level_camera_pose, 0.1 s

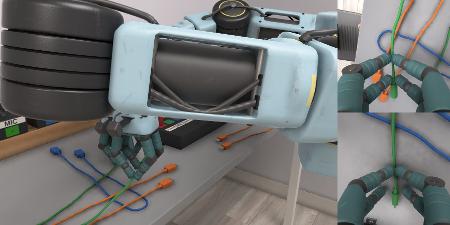R -114 354 709, 2 100 7, -95 0 32, 0, tips 19 -5 130, 19 9 130, -19 21 131, -19 -21 131. L -62 307 562, 0 100 0, -94 0 35, 0, tips 18 4 129, 19 -10 131, -19 -8 129, -19 9 129. Base. Camera 369, 0 32 95, 100 0 0
R472588427502600507405500532000t500500500i500500500m500500500r500500500 L485577391500600500406500535000t500500500i500500500m500500500r500500500 B500500500

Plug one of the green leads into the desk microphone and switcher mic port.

R472588427497600491405500532000t500505498i500491497 Lt500497499i500508497m500516492r500485493
